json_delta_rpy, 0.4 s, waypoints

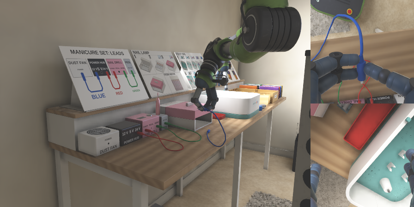R 656 -248 204, 5 0 -100, 92 -39 5, 126, tips 0 -75 146, 12 74 147, -12 74 147. L 227 248 171, -1 5 -100, -22 98 5, 6, tips 0 11 128, 12 -12 130, -12 -12 130. Base. Camera -458 824 355, 86 -47 -17, -48 -88 0

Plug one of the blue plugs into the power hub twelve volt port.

{"right": {"position": {"x": 1.2, "y": -0.8, "z": -0.6}, "rotation": {"roll": -0.3, "pitch": -0.7, "yaw": 0.3}, "thumb": {"thumb_x": 0.0, "thumb_y": 0.1, "thumb_z": 0.0}, "index": {"index_x": 0.0, "index_y": -0.2, "index_z": 0.1}, "middle": {"middle_x": 0.0, "middle_y": -0.2, "middle_z": 0.1}}, "left": {"position": {"x": 45.2, "y": 89.6, "z": -28.5}, "rotation": {"roll": 1.1, "pitch": 0.9, "yaw": 3.3}, "grip": 0.00, "thumb": {"thumb_x": 0.0, "thumb_y": -10.9, "thumb_z": -6.9}, "index": {"index_x": 0.0, "index_y": 8.7, "index_z": -4.3}, "middle": {"middle_x": 0.0, "middle_y": 8.8, "middle_z": -4.2}}, "base": {"forward": -0.2, "left": 0.1, "turn_left": 0.0}}
